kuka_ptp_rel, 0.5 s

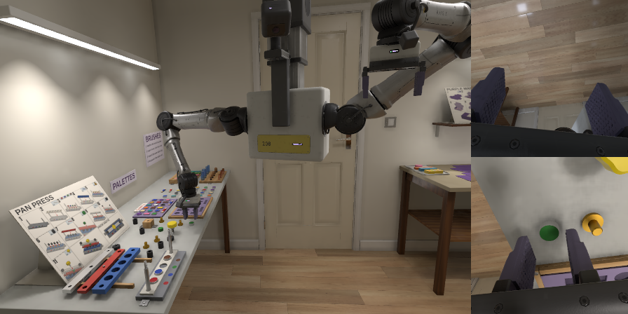R joints 50 96 -121 130 30 -40 42, 120 -448 827, 0 0 -100, 36 -93 0, 38. L joints -3 126 29 120 133 -90 41, 342 336 1348, 0 0 -100, 0 -100 0, 94. Torso joints 571. Base. Camera 1069 288 1333, -88 -44 -19, -44 90 -5

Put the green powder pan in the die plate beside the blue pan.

R: PTP_REL {A1 -0.15, A2 -0.74, A3 -0.33, A4 -0.58, A5 -0.69, A6 0.29, A7 0.89}
L: PTP_REL {A1 0.00, A2 0.01, A3 0.01, A4 -0.07, A5 -0.01, A6 -0.04, A7 -0.04}
